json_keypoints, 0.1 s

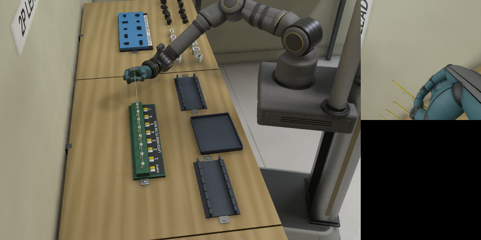R 573 195 926, -28 94 17, 96 29 0, 0, tips 15 34 90, 16 43 91, 5 38 53. Base. Camera 259 1247 1647, 12 -77 -63, -99 -16 0
{"arm": {"points": [607.1, 81.3, 905.3, 563.7, 191.7, 926.0, 582.8, 197.4, 925.9], "thumb": [14.7, 33.8, 90.2], "index": [16.0, 42.8, 91.4], "middle": [5.0, 37.7, 52.7]}, "base": [0.0, 0.0, 0.000]}

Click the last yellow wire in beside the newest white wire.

{"arm": {"points": [608.0, 84.1, 900.0, 564.3, 194.2, 921.5, 583.5, 199.9, 921.7], "thumb": [14.7, 37.4, 87.9], "index": [16.8, 38.7, 88.8], "middle": [5.0, 37.8, 52.6]}, "base": [0.0, -0.1, 0.000]}
